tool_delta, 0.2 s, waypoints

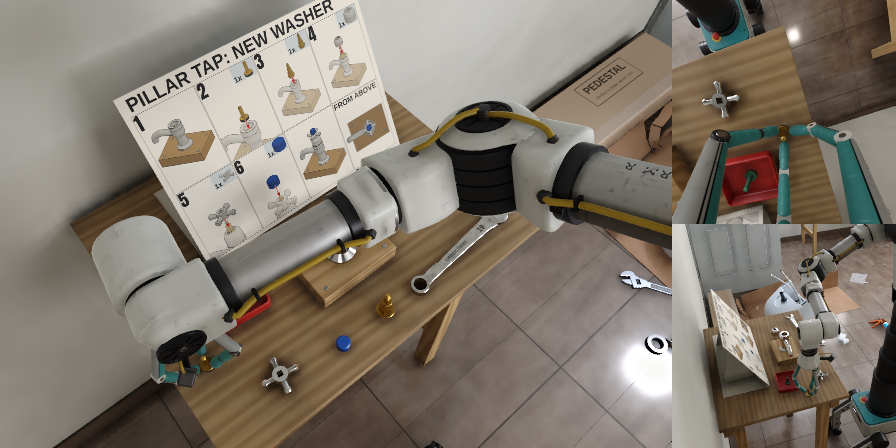R -194 764 250, 0 100 -1, -99 0 17, 19, tips 0 -16 199, 14 8 199, -14 8 199. Base. Camera 1633, 0 85 53, 100 0 0

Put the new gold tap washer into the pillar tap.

R500500500500500500491t500504500i496498500m504497500 B500500500
